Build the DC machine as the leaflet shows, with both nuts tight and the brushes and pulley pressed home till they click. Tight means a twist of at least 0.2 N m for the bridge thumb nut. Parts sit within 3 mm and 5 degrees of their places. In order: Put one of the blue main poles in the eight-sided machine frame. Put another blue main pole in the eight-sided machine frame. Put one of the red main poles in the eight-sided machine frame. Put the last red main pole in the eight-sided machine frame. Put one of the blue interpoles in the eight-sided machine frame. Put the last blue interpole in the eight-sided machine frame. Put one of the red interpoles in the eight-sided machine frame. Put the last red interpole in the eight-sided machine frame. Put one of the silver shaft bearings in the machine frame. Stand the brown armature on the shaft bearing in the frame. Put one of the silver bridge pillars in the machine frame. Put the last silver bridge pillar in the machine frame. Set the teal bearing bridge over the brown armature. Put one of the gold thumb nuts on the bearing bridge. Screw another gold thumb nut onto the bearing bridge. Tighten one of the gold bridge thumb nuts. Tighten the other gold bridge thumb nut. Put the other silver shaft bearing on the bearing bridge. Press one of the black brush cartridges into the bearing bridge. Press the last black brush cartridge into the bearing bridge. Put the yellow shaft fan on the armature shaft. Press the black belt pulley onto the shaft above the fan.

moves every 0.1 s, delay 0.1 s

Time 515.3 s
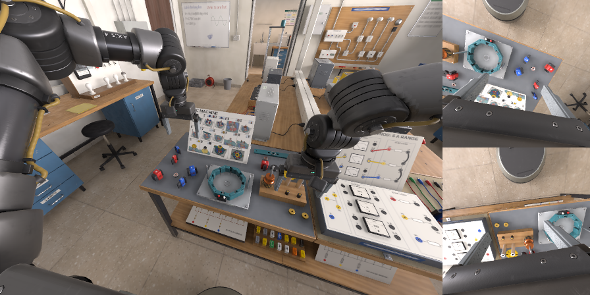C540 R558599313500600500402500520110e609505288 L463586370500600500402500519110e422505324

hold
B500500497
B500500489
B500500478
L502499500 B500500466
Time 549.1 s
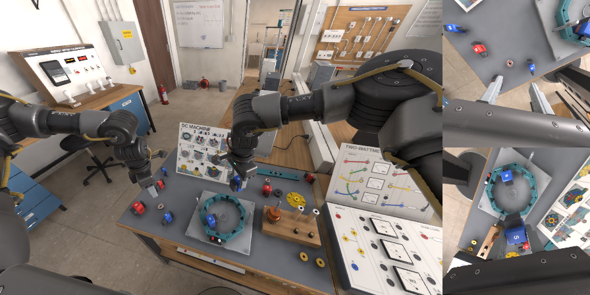C540 R517619334500600500453500588038e568526311 L429632335500600500557500418056e376541315

R499535499 L463528501501484500500
R501537499500499500500 L462529500501483500500
R501537499500499500500 L462529500500483500500
R500536500501499501500 L467529500500485500500
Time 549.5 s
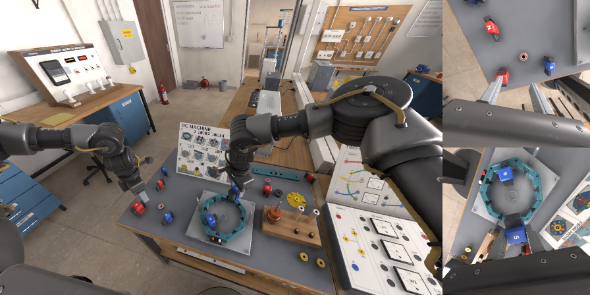C540 R517633334500600500452500588038e567534313 L416642336500600500572500431056e368547309

R500534500501499500500 L473528500501487501500
R500528500500499500500 L483523500501490501500
R500518500 L492516501501493500500
R501509499 L498508500500496500500
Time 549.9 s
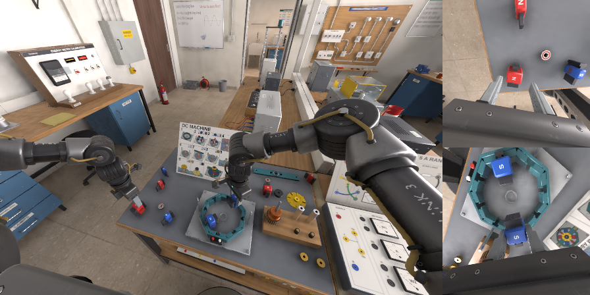C540 R516647334500600500451500587038e565545315 L405654336500600500584500446056e364554304

hold
R500498499
hold
hold
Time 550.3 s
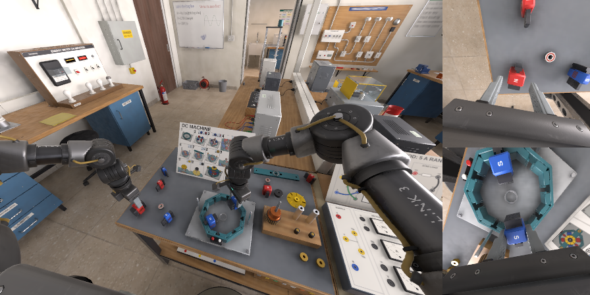C540 R517650334500600500451500587038e565547315 L404656336500600500586500449056e363555304

hold
R500502500
R500505500
R500506500
R500505500
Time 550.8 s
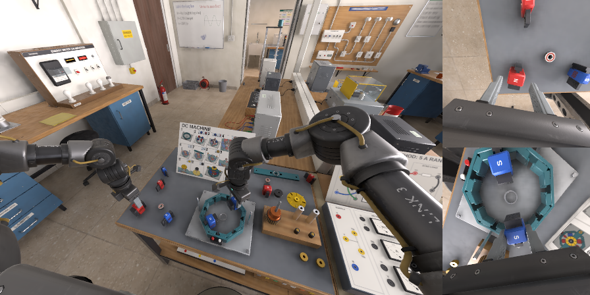C540 R516651334500600500451500587038e564548315 L404656336500600500586500449056e363555304

R501505500501500500500
R501505500
R501507499
R500511499
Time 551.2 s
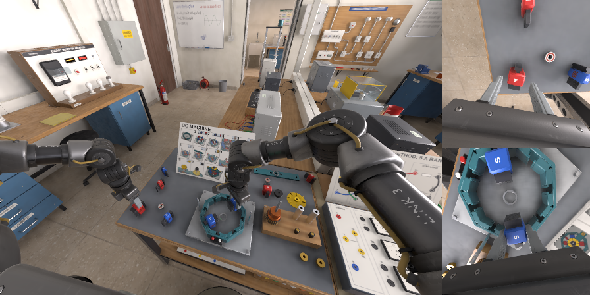C540 R517654334500600501451499587038e564550315 L404656336500600500586500449056e364555304

R500516500
R499516500
R500513500
R500508500
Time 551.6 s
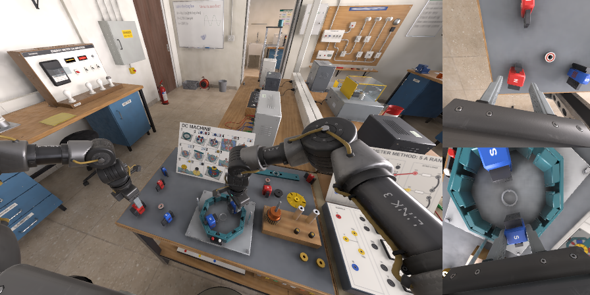C540 R517661334500600501451500587038e563556315 L404656336500600500586500449056e363555304

R500503500
R499500499
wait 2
R500500500500500500510
R500500500500500500508
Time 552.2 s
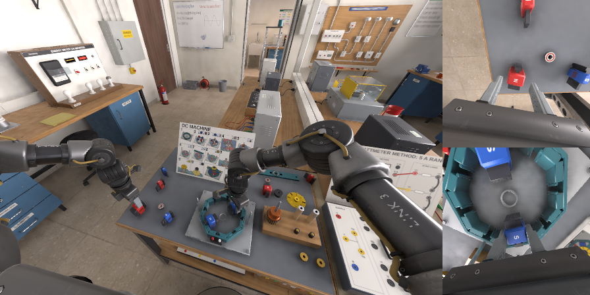C540 R517662334500600501451499587038e563557315 L404656336500600500586500449056e363555304

hold
hold
hold
hold
R500491499 L500506499
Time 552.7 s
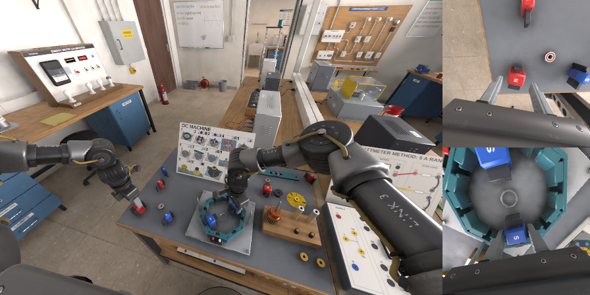C540 R517662334500600501451500587046e563557315 L404656336500600500586500449056e364555304

R500482499 L500513499
R501475500500503500500 L500517499
R503472501500507500500 L500518500
R509473505500514500500 L500517500
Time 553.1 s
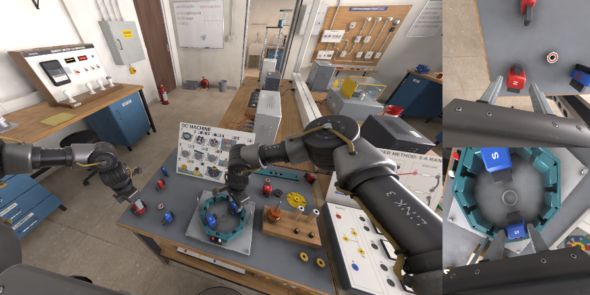C540 R517656334500600501452499588046e564552315 L404660336500600500586500449056e364557305

R515478509500521500510 L500514499501499500460
R521488512499527500500 L500508500501499500460
R525497514499531501500 L500502500500500500460
R527502515500534501500 L501500500500500499460
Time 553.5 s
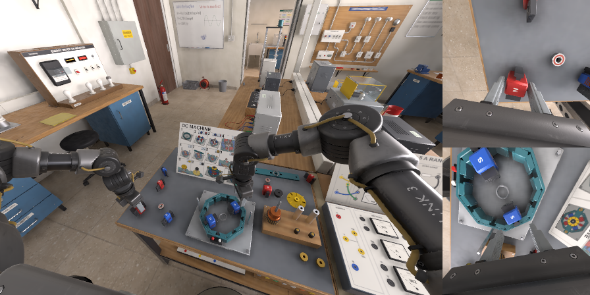C540 R523647338500600500483500599056e572548315 L404666336500600500586501449038e365560306

R527503516500537500500
R527503516500540500500 L501500500500500500500
R526503515500540500500
R524502514500537500500
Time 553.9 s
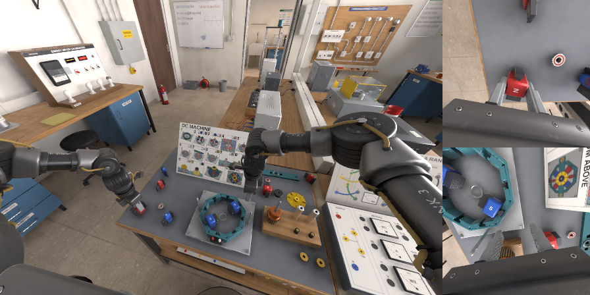C540 R533649344500600500529500596056e579551314 L404666336500600500586500449038e365560306

R520502511500531500500
R516502508500524500500
R511501506501517500500
R506500504501509500500
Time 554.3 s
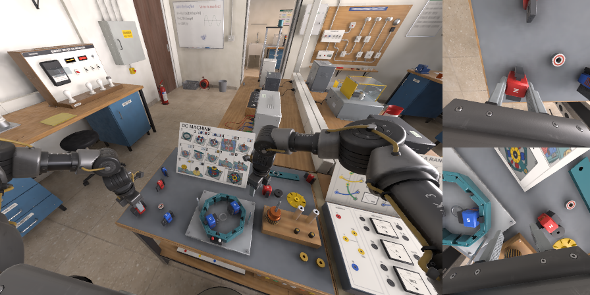C540 R541649348500600500568500573056e584555314 L404666336500600500586500449038e365560306

hold
R500500500
hold
hold
R506501503500510500500 L501491500
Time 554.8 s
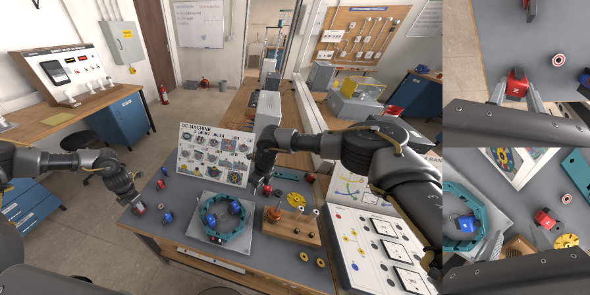C540 R543650349500600501574500568056e586555313 L404666336500600500586500449038e365560306

R514501508500520500500 L502482500
R525502514500529500500 L510470500500498500500
R533503518500534500500 L520463500500495500500
R534506519500537501500 L535464501500492500500
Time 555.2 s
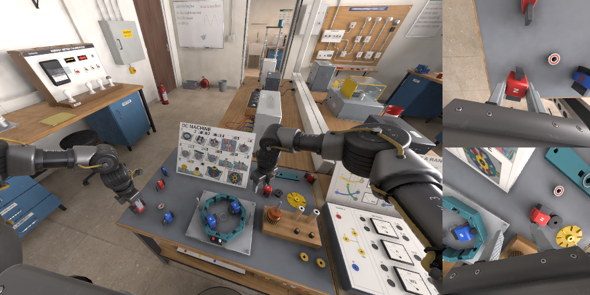C540 R548650352500600500588500548056e588557313 L406660336500600500587500450038e365557305

R530509516500536501500 L545470502500490500500
R519512511500531500500 L550474503500489500500
R509514506500525500500 L551474503500487500500
R502509502501515500500 L551474501500484500500e539484531
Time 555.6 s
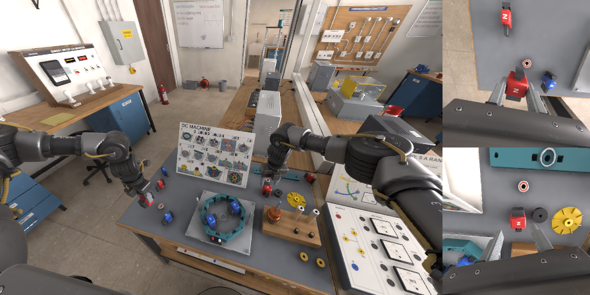C540 R559654359499600500600501500056e591562312 L421648337500600501592500462038e372552313

L551475501500483500500e542481530
L551474501500482500500e544480527
L552474502500482500500e546473524
L552475502500481500500e548473521
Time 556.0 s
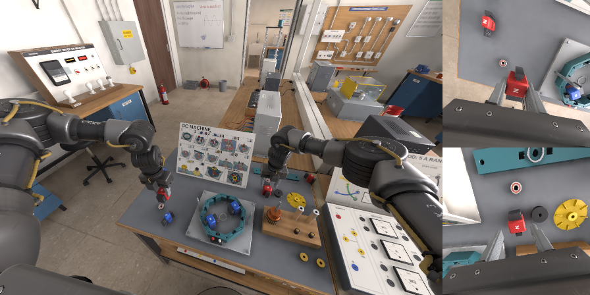C540 R560656359499600501599501487056e591565312 L442638337500600501599500485038e388545325

L552476502500481500500e548477518
L551479501500481500500e547484515
L550485501500482499500e548483511
R500500499 L548497502500482499500e550488510
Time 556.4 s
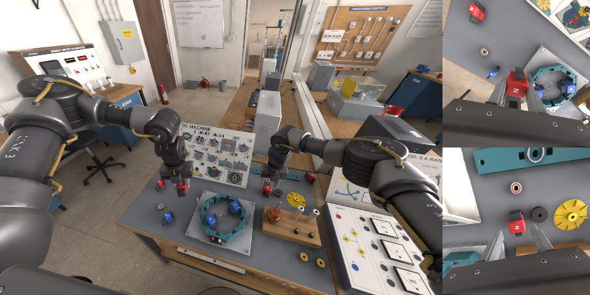C540 R560656359499600501599501487056e591564311 L463628338499600501599501511038e408536333

L546510502500483500500e548502511
L543525501500485500500e546518511
L541534501500487500500e543529510
L534537502500489500500e538530507
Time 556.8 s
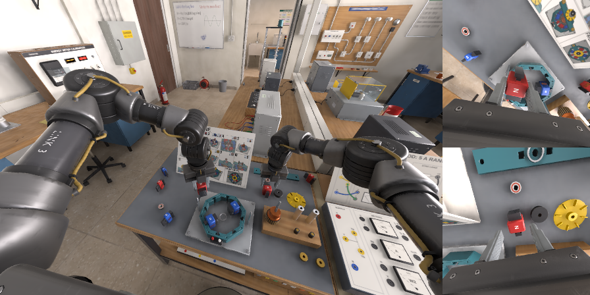C540 R560656359499600501599501487056e591565312 L483632339499600500594500535038e428536338

L529536501500490499500e532529504
L518529500501493499500e520525502
L508521500501496500500e510522501
L501511500e501513501
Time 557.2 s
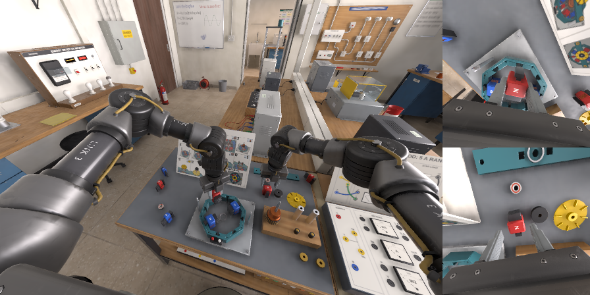C540 R560656359499600501599501487056e591565311 L495647339500600500588500548038e442548340

hold
hold
hold
hold
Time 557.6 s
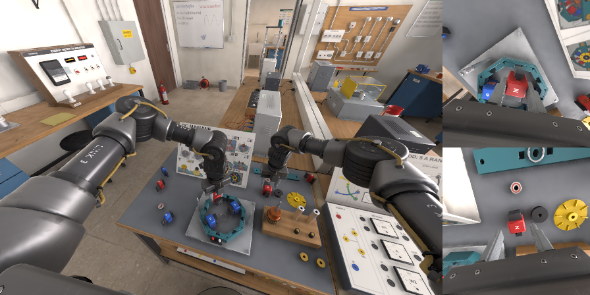C540 R560656359500600501599501487056e591565311 L495650339500600500587500549038e442552340

L500502500
L500505500500499500500
L500506499
L500505499
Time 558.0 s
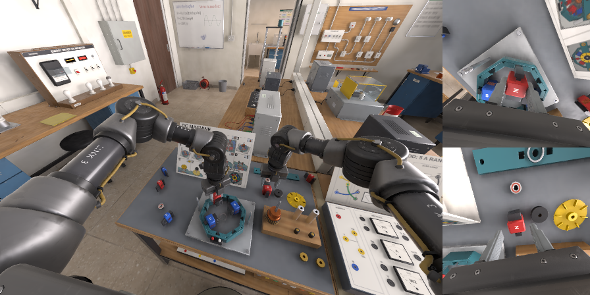C540 R560656359499600501599501487056e591565311 L495651340499600500587500549038e443553340

L500505500
L500505500
L500508500
L500511499
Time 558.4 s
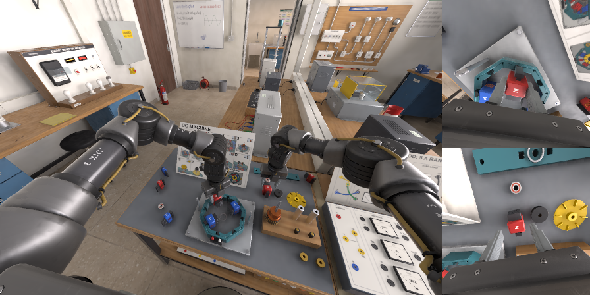C540 R560656359499600501599501487056e591565311 L495654340499600500587500549038e443555340

L500515500
L500516500
L500513500
L500508499
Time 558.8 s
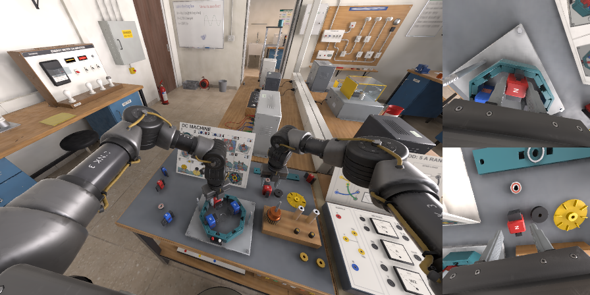C540 R560656359499600501599501487056e591565311 L495660340499600500587500549038e444560340

hold
hold
L500500500
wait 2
L500501500500500500510
L500501500500500500508
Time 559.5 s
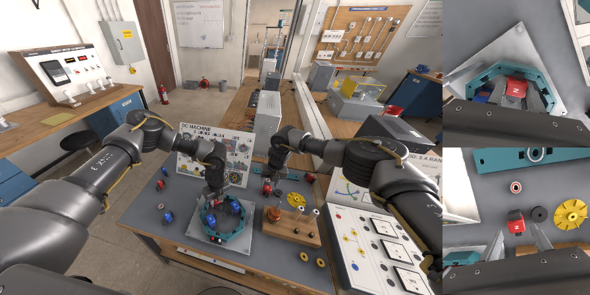C540 R560656359499600501599501487056e591565312 L495662340499600500587500549038e444561340

hold
L500501499
hold
hold
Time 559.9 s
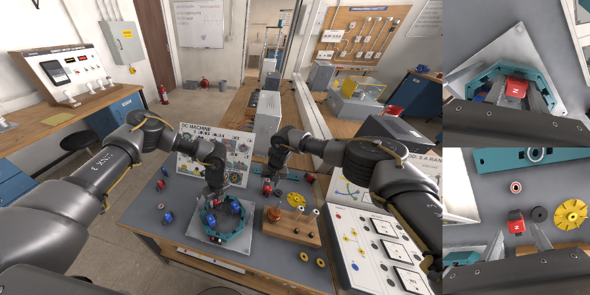C540 R560656359499600501599501487056e591565311 L495663340499600500587500549046e444562340

hold
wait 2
R500506500 L500492500
R500512500 L500483500
R500517499499501499500 L499475501
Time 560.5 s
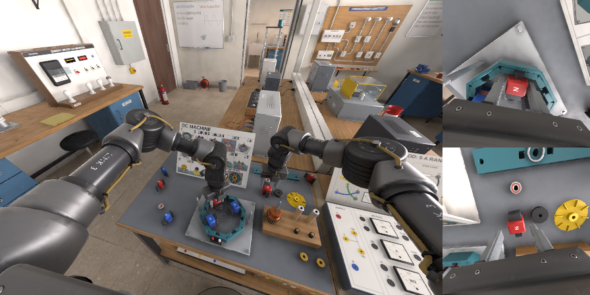C540 R560658359499600501599501487056e591565311 L496661340499600500587500549046e444561340

R500518499 L498471501
R500517500 L492472505500499500500
R500513500501500500460 L485476510500499500492
R500508500501500500460 L474486518500498500500e475485499
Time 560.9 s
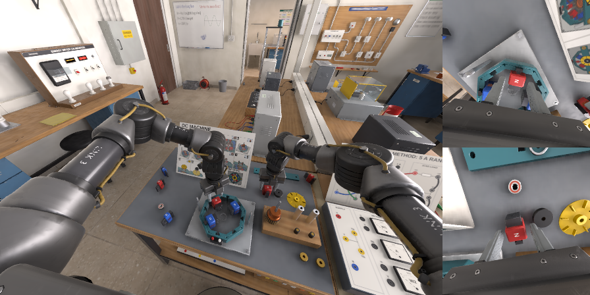C540 R560664359500600500599500486056e588570312 L493650341500600501587500550046e441553340

R500503500500500500460e499499500 L464495524500497500500
R500500500500500500462 L457501528499496500500
L455502530500496500500
L454504530500496500500
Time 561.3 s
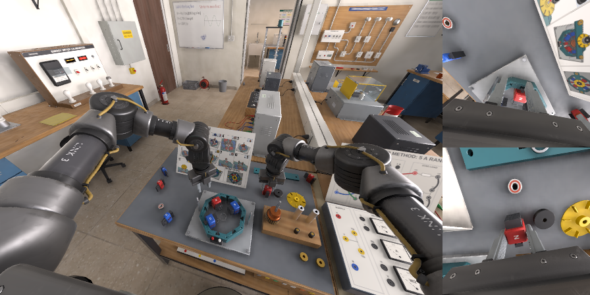C540 R560666359500600500599500486038e588570312 L479648351500600500584500554038e429549340

L456503529500495500500
L460502526500495500500
L466502522500496500500
L475501517
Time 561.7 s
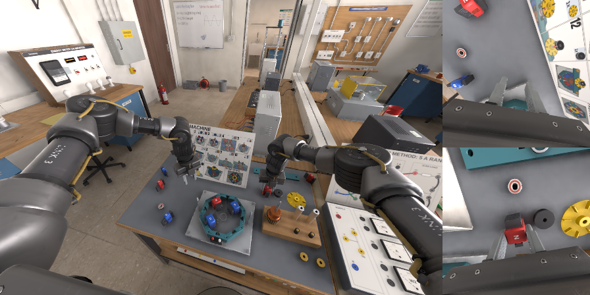C540 R560666359500600500599500486038e588570312 L460649363500600500580500559038e414550337

L482501512501498500500
L491500507
hold
hold
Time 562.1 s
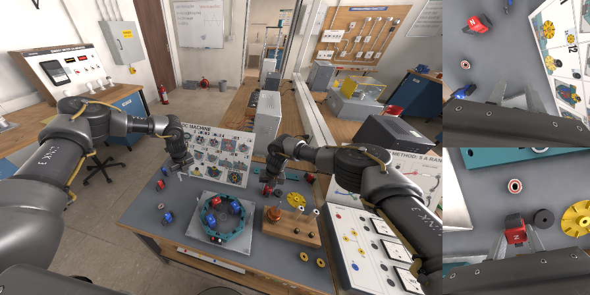C540 R560666359500600500599500486038e588570312 L455649367500600500579500561038e411550336

L500500499
hold
R500496500 L496500502
R500489500 L491500506500499500500
R497477498500499500500 L482501512500498500500e494498498
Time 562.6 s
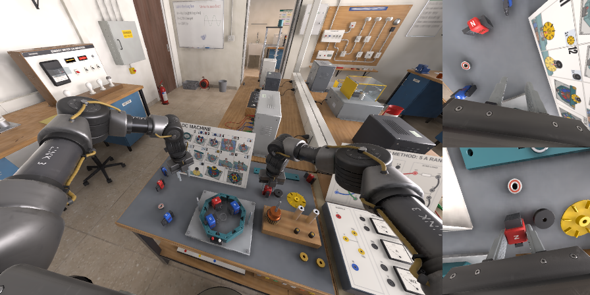C540 R560664359500600500599500486038e588569311 L453649368500600500579500561038e410550336

R491466493500497500500 L472501518500498500500e491499497
R484459485500495500500e508467501 L464501523500497500500e489500496
R476461477500494500500e505463501 L460502526500496500500e490503497
R470464472500492500500e500462501 L457502528500496500500e494502498
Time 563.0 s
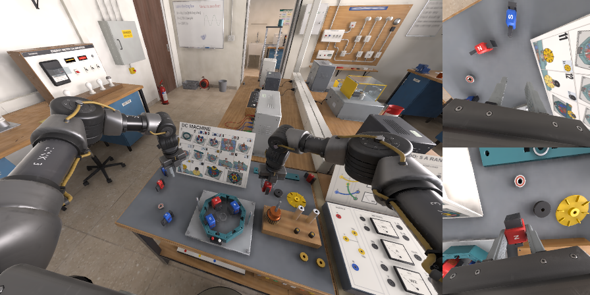C540 R556652355500600501600500491038e591562312 L442650375500600500577500564038e407550335

R468468469499491500500e494464501 L456503528500496500500e496506499
R468468469499490500500e490464500 L459503527501496500500e498513499
R468468470500488500500e488469500 L464506524501496500500
R468468470500487500500e487475500 L473510517
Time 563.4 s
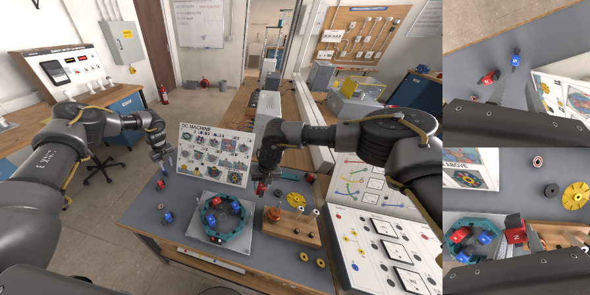C540 R543639343500600501600500504038e590547312 L425651387501600500573500568038e405553334

R467468469500487500500e483470499 L484513510500498501500
R467472469499487500500e479468498 L494511504
R469479470499487500500e479474498
R470491471500487500500e478490501 L500501500501500500500
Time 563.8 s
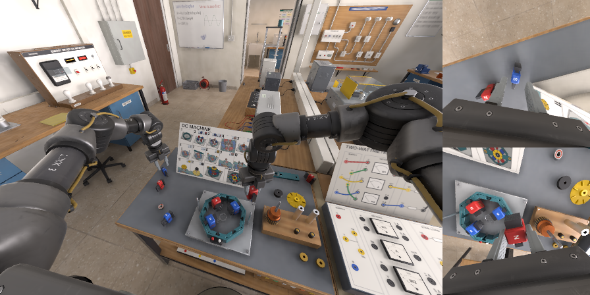C540 R530628331501600501597499523038e583535311 L419656390500600500571500570038e409559335

R471506473500488500500e477503504
R473521475499489500500e475514506 L500500500
R474532476499489501500e473521506
R476537478500490501500
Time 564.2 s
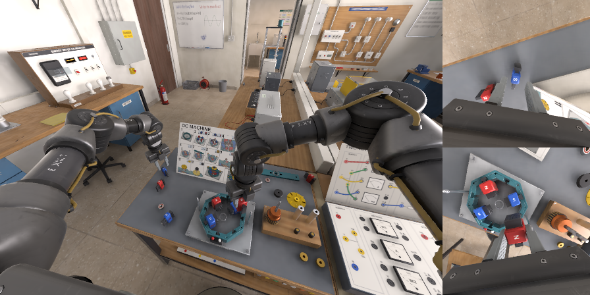C540 R518632321501600500592499538038e574535313 L419656391500600500571500570038e408559335

R479537480500492500500
R486530486500494500500e485532504
R492523492500496500500e493525503
R497514497
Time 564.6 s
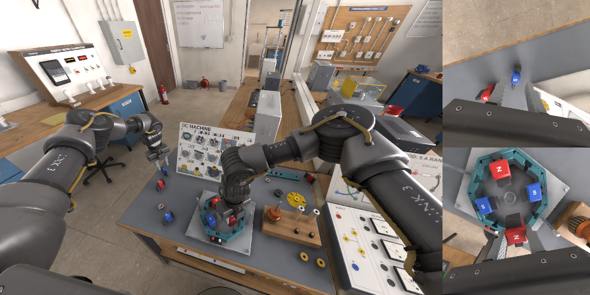C540 R511647314500600500588500548038e565547315 L419656391500600500571500570038e408559335

hold
R500500499
hold
hold
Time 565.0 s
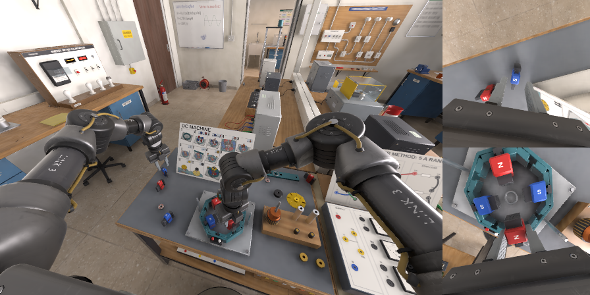C540 R510650313500600500587500549038e563551315 L419657391500600500571500570038e408559335

R501502500
R501505500
R501506500
R500505499
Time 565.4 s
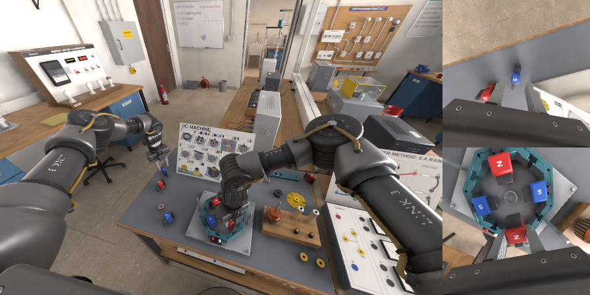C540 R511652313500600500587500549038e563552315 L419657391500600500571500570038e408559335

R500505499
R500505499
R500508500501500501500
R500511500
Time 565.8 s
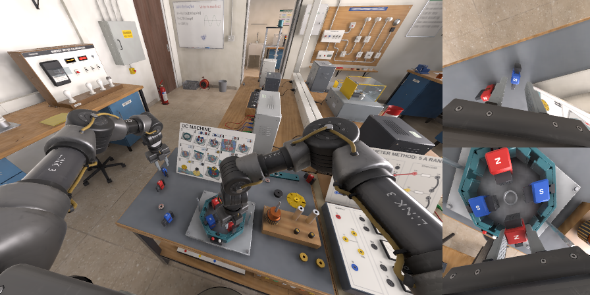C540 R511655313500600500587500549038e563555315 L419657391500600500571500570038e408559335

R500515500
R500516500
R499513500
R499508500
